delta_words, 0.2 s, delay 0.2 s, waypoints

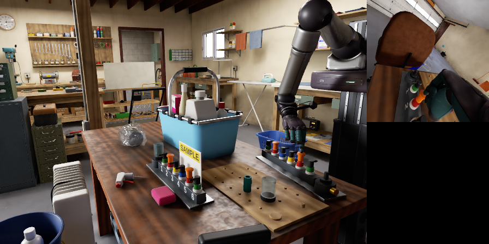R 430 318 878, 3 96 -26, -15 -26 -95, 0, tips 21 44 80, 17 52 126, 6 44 75, -10 40 66, -22 39 60. Base. Camera 435, -1 22 97, 100 3 0

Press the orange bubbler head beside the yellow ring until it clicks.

R right 2 down 5 away 4 tipaway 1t500500500i500495498m500500500r500500500l500500500 B500500500
